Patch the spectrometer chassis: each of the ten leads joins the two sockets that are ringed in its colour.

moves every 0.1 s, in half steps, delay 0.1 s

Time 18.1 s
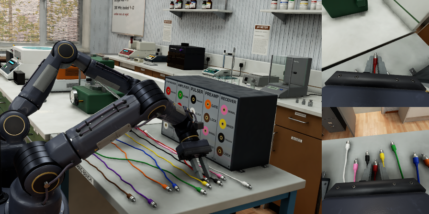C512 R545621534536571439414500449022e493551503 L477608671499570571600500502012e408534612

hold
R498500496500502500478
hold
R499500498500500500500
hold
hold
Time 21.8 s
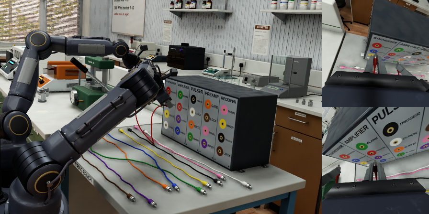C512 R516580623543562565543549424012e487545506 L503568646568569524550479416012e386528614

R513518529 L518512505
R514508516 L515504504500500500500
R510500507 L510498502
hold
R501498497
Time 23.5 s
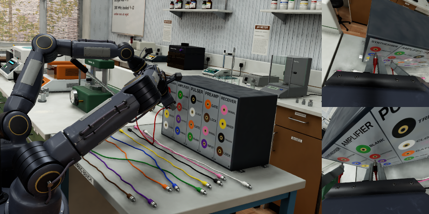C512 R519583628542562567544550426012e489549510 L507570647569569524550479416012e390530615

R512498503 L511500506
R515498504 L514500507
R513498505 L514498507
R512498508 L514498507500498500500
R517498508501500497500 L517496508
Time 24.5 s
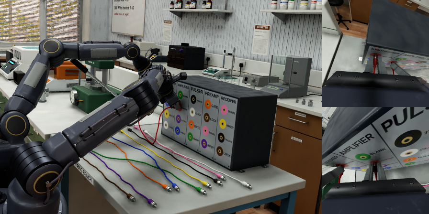C512 R524583630541563566545549425012e489553515 L511570650567571523551480416012e397534618

R502498499 L502496499
R501498497 L499496498
hold
hold
R498496496 L498496496
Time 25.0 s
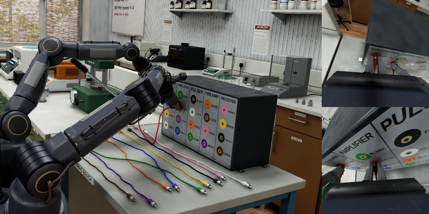C512 R524583630542562567545550426012e489551513 L511570650568570524551479416012e395533617

R496498495 L496496495
R495496494 L495496494
hold
hold
R498496496 L497496495
hold
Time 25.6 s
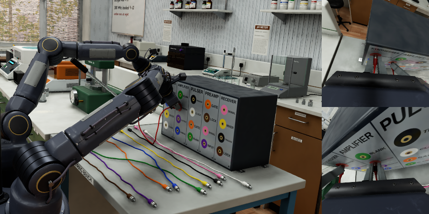C512 R524583630543561567545550426012e489551513 L511570650568569524551479416012e394532617

hold
R496496495 L496496495
R496496495502500499513 L496496495500500500513
hold
hold
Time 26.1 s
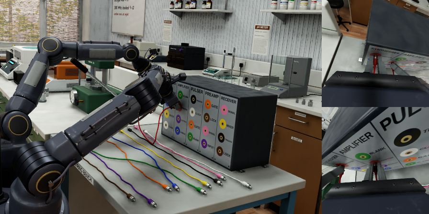C512 R524583630543561567545550426012e489551513 L511570650568569524551479416012e394532617

hold
hold
hold
R496494491498500501500 L494494496
R484478470 L473476490
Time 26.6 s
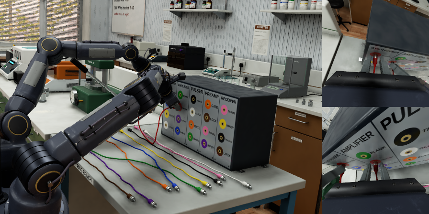C512 R523582629542561567545550426025e488550512 L510569649568569524551479416025e394532616

R476464447498506501500 L454462491501492502500
R479460426492520502500 L442462503502480504500
R493474419487530501500 L445478519503470505500
R511492420486534502500 L452496535503464505500
R527508421486534504500e490482483 L460508543503464505500
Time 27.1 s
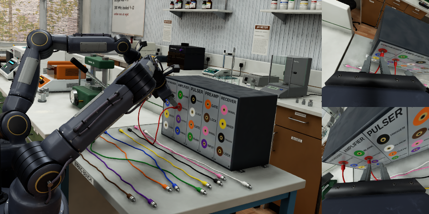C512 R520575611553566553529544415025e483538502 L497563653560570538567482428025e386525610

R534518422486536504500e497492488 L465516547503464505500
R538524425484536503500 L469520547501466506500
R539524427483536501500 L471522547501466506500
R539524427486536502500 L469524547503464505500
R537522428486534502500 L472526544503464507500
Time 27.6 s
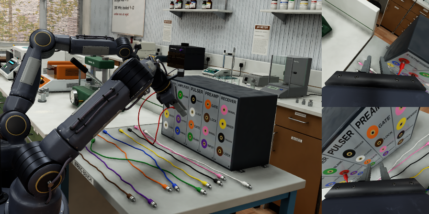C512 R530581594564572527501533406025e482537500 L490568665543573554586486451025e389525609

R536522426486536502500 L473530541503464507500
R534524427486536502500 L476538533503466505500
R534524427486536502500e510512508 L478544528503464505500
R536522426484536503500e513516509 L482550517503464505500
R536522426484534503500e512516512 L486554509503466505500
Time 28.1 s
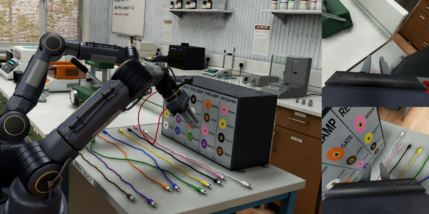C512 R541588572565576492466519408025e483538501 L483580675516573567599493485025e400529610

R534524427486534502500e512518512 L489554501503466505500
R531526428486536502500e513522514 L491552495503464505500
R531530428485536500500e517526518 L494554492503464505500
R528538436485536500500 L494554492503466505500
R523548445486534502500 L493560490503468505500
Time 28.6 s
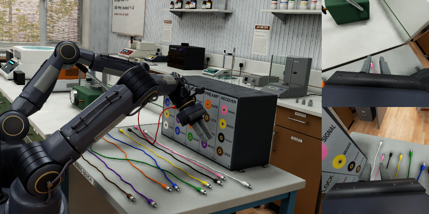C512 R549595555557574464440508420025e486542503 L481594675492572569599497514025e411534610

R517556457487530501500 L494562492503472505500
R514556469492522502500 L498558492502484504500
R509546481494514501500 L497546493
R502522490 L497522495
hold
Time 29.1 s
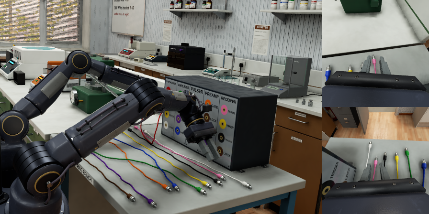C512 R553609547546571447425500434025e491551509 L480609673479570568595500530025e422542610

hold
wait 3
L500498500
hold
L498498501
hold
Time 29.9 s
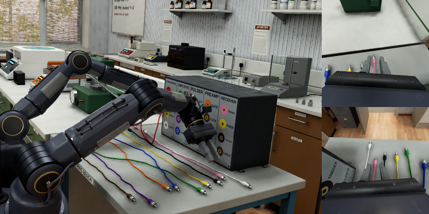C512 R553609547547571447425500434025e491551509 L481609673479570568595500530025e422543610

hold
R508516488500502500500 L495516504500502500500
R517532479500504500500 L492534510499504498500
R523544474500504500500 L492546512500504500500
R523544474502504499500 L493546510500504500500
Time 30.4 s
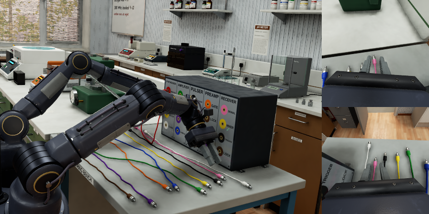C512 R556614544546571446424500435025e493554509 L480613675480571568596500528025e422544612

R518536476 L494536507
R512524483500502500500 L495524504
R505510491 L497512499
hold
hold
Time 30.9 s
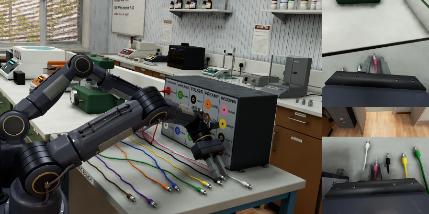C512 R559621540545571445422500437025e495556507 L479621677481571568596500527024e423546613

R497500499500500500475 L499500498500500500476
hold
hold
hold
hold
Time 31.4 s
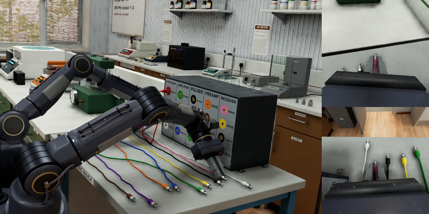C512 R559621540545571445422500437012e495556508 L479621677481570568596500527012e423546613

hold
R497490503500498500500 L495488494e491496504
R493474510502494499500 L486464484499502498500
R489458514504486498500e493478485 L478436473499504498500
R489454514504478500500 L475418461498508496500
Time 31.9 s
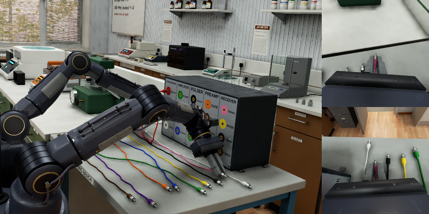C512 R559617542547571447424501435012e494555507 L477616675482571568597499526012e420543613

R492456515504472500500 L476408454497512495500
R492456517505468497500 L476404447497514495500
R492456517505466497500 L483408440497518493500
R492456515506466499500 L492412431496522491500
R492456515504466500500 L504424423496524491500
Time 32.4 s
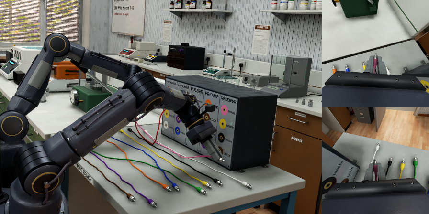C512 R557606546560572465446505416012e490545499 L472592661496573568599494512012e403528606

R492456515504468500500 L519438414495528489500
R493456514506468499500 L535454409494532487500
R492454515506466499500 L547466406495536485500
R491454513506466499500 L553476409495534485500
R490454516506466499500e489484457 L557482409493536485500
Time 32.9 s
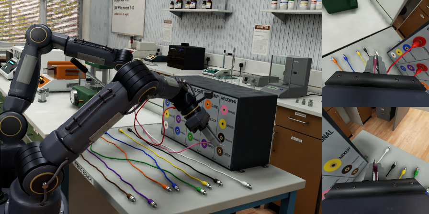C512 R554593551568573491477510403012e484535485 L482578635527575561596481481012e389520599

R491456513506468499500 L558484411493536485500
R492454515505468497500 L560486410493536485500
R489452514505466497500 L562488410493536485500
R489454514504466500500 L563494413493534485500
R489454514506466499500 L569500415493536485500
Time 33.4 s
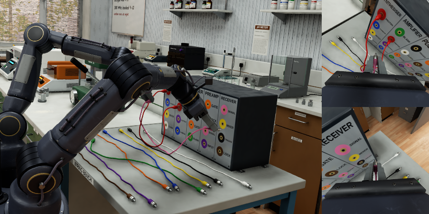C512 R552581555567572516508514401012e481531474 L499575611554573543582468453012e391520598

R489456514506468499500 L569504421495534485500
R487454515506468499500 L575510419494536483500e543516513
R490454516504468500500 L577516424493534485500
R491458519504470498500 L582528435493532485500
R494464520504472498500 L586540449496530486500
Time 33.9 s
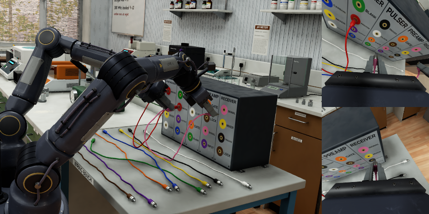C512 R550569560559571539537519409012e479530467 L521580591573566519558455432012e404524600

R502476523504476500500 L582550468497524488500
R508492527504480500500 L579560485497518493500
R515508528502488499500 L566558500497510495500
R518518525502494499500 L550548508
R516516521 L534530511
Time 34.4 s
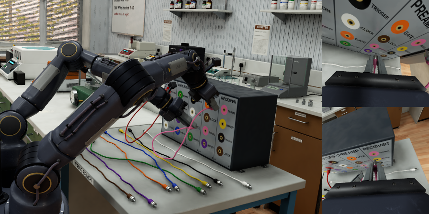C512 R552568566553569549550521416012e483534468 L539593586579561506545450426012e419534602

R513508514 L518510511
R508500507499500498500 L509502509500500500500
hold
hold
hold
hold
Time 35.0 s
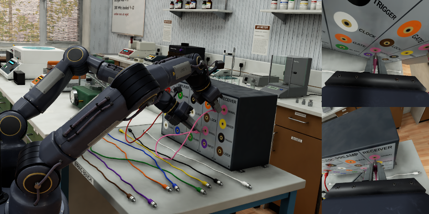C512 R555570569553569549551521416012e486537471 L543596588579561507545450426012e424538603

hold
R498498501
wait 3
R499498503 L501500506
R503500507 L505500511
R509500509 L510500511
R512498508 L510498508
R512498508 L512498508
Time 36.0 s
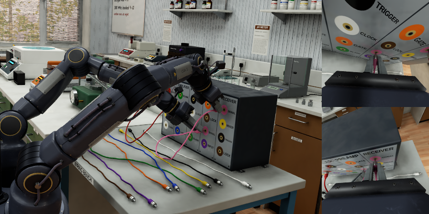C512 R557570570553569549551521416012e487538473 L545596590579561507545450426012e425540604

R516496510 L515498513
R522496514 L521498517
R525496517e518522520 L527498520501500497500
R520496515e514516511 L526498519
R519496513e507508506 L520498515
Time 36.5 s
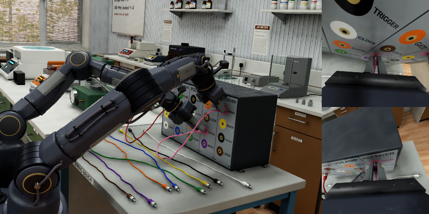C512 R559570571552571548550520416012e490541477 L547596591578563505545450426012e428544605

R510496508505500496500e498498496 L508498507
R503496503 L499498503
R501496502 L499498503
L499498503
hold
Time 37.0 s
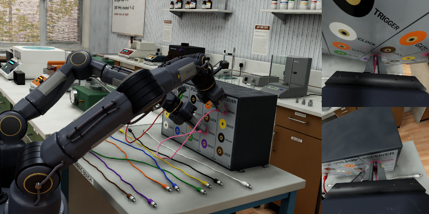C512 R559570571552570549551521416012e490540475 L547596591579562506544450426012e427542605

hold
R498496501 L496498502
R495496498 L494498501
R493496499 L491498500
hold
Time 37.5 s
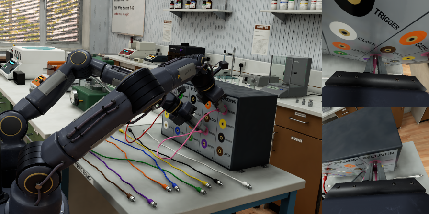C512 R559570571553569549551521416012e489539474 L547596591579561506544450426012e426541604

hold
L496496500500500500500
hold
R492496497
hold
L496498500
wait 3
R492496497500500500517 L496498500500500500515
hold
hold
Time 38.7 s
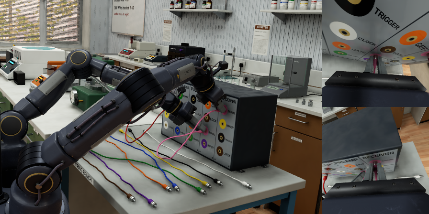C512 R559570571553569549551521416012e489539474 L547596591579561506544450426012e426541604

hold
hold
hold
R496496500 L493494499
R487482491 L472480497500498500500
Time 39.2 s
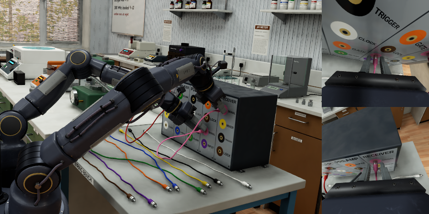C512 R558570571553569549551521416029e489539474 L547596591579561506544450426027e426541604

R476468481 L450464497501496502500
R464458466498506501500 L428452502502492504500
R464454455498512501500 L416446515503484507500
R472468449496518500500 L415448535505478511500
R486492447494524501500 L421458554506472513500
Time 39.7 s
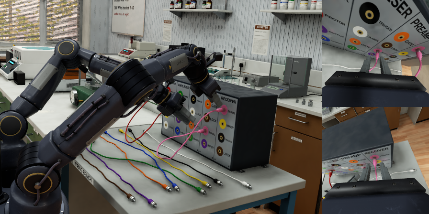C512 R551561563556569546546520413029e480532468 L531585593576563514552453429027e410529602

R500512453494528501500 L426466574507470515500
R507524459494530501500 L429470584505468515500
R513532465494530501500 L434472590506468513500
R516536468496528500500 L437470589506470513500
R518540467495528498500 L437470591507468515500
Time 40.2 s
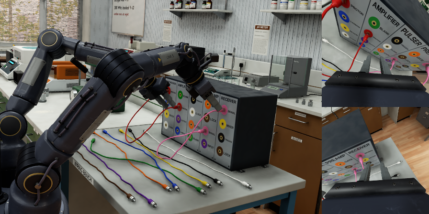C512 R553565552564572528524516404029e477529468 L514577611563570534573463443027e400524601

R518540467493528499500 L438472590507468515500
R519542469494530501500 L440470594507468515500
R519540469494530501500 L443470595507468515500
R518540472494528501500 L443472591506470513500
R518542472493528499500e524518522 L443482586506470513500
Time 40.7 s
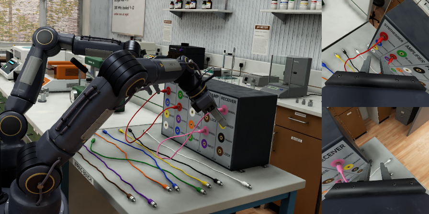C512 R559577543569573504495510401029e480530473 L497569639538574555592477468027e396522601

R518544472493528499500 L442512575509468514500
R520544473496528500500 L452550553509468514500
R519546476496528500500 L465578525506470513500
R518552476494530501500 L479594503506470513500e553526509
R518552481494530501500 L490602493507470515500
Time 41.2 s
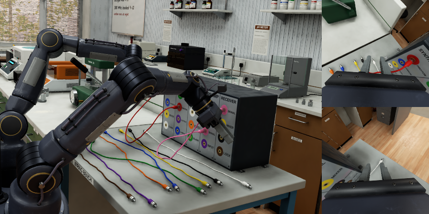C512 R564589537567572484472505404029e485535479 L485577653514574566599489492027e400524602

R517554483494528501500 L500602496506470513500
R516554486495524498500 L518590505504476509500
R515554489495522498500 L533580513503484507500
R515546493497514499500 L537562518502492504500
R509536496500506500500 L534542517
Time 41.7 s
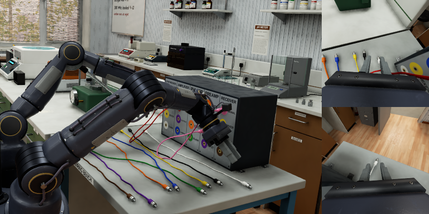C512 R569605533560571463448500415029e493545491 L489605655489571570599500516027e423539604

R503518497500502500500 L518518509
L503504503502500499500
hold
L499498498500500500500
hold
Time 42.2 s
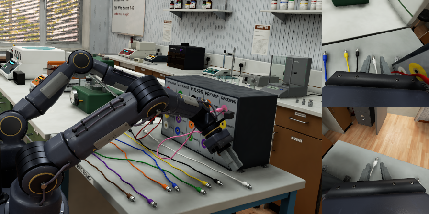C512 R570609532560571462446500416029e493546491 L493609657489570570599499516027e426541604

hold
hold
R515510489 L496516506
R531524481 L494534511
R536540479e524534495 L494546511
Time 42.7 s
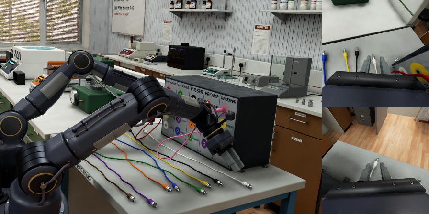C512 R574612530560571462446500416029e495548491 L492612658489571570599500516027e426543605

R528544480 L495544509
R517540485 L496536506
R506528495 L495524504
R501514497 L496512502
R499504498
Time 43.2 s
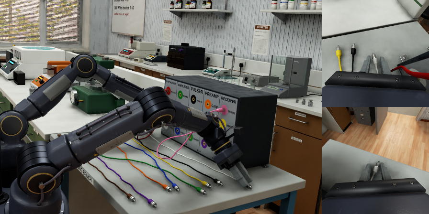C512 R578621528560571462446500416029e498554491 L492621659489571570599500516027e428545607

hold
L498500501
L498500501500500500473
hold
hold
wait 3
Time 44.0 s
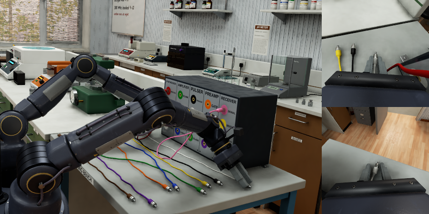C512 R578621527560571462446500416029e498554491 L492621660489571570599500516012e428546607

hold
R496500502
hold
R495500504
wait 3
R495500504
R494500507
